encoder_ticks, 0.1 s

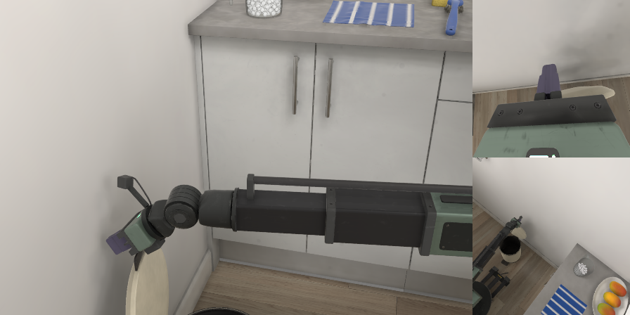R joints -9 149 149 -3 -35 -167, 889 122 626, 81 10 -57, 2 -99 -14, 0. Torso joints 262. Camera 386 914 1334, 25 -83 -49, -96 -28 -3
1950,149,149,2017,1648,150,0,262

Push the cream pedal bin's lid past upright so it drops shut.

1951,149,149,2020,1640,149,0,262
